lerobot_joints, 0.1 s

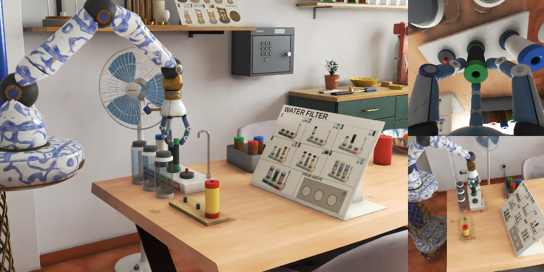R joints -5 42 32 96 -28 50 -31, 499 230 143, 1 0 -100, 18 98 0, 38, tips 0 -27 146, 24 14 146, -23 14 147. Torso joints 545. Base. Camera 671 -1497 519, -4 98 -20, 100 4 0
{"j1.pos": -4.8, "j2.pos": 41.7, "j3.pos": 32.0, "j4.pos": 95.9, "j5.pos": -27.5, "j6.pos": 50.2, "j7.pos": -31.2, "grip.pos": 27, "thumb_x.pos": 0.0, "thumb_y.pos": -27.4, "thumb_z.pos": 146.4, "index_x.pos": 23.5, "index_y.pos": 13.7, "index_z.pos": 145.8, "middle_x.pos": -23.2, "middle_y.pos": 13.6, "middle_z.pos": 146.5, "t1.pos": 544.7, "forward.pos": 0.0, "left.pos": 0.0, "turn_left.pos": 0.0}

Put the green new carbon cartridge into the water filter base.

{"j1.pos": -3.9, "j2.pos": 39.2, "j3.pos": 33.2, "j4.pos": 94.9, "j5.pos": -25.8, "j6.pos": 53.4, "j7.pos": -32.3, "grip.pos": 34, "thumb_x.pos": 0.0, "thumb_y.pos": -32.9, "thumb_z.pos": 146.3, "index_x.pos": 28.4, "index_y.pos": 16.5, "index_z.pos": 145.8, "middle_x.pos": -28.1, "middle_y.pos": 16.5, "middle_z.pos": 146.5, "t1.pos": 544.8, "forward.pos": -0.1, "left.pos": -0.2, "turn_left.pos": 0.0}
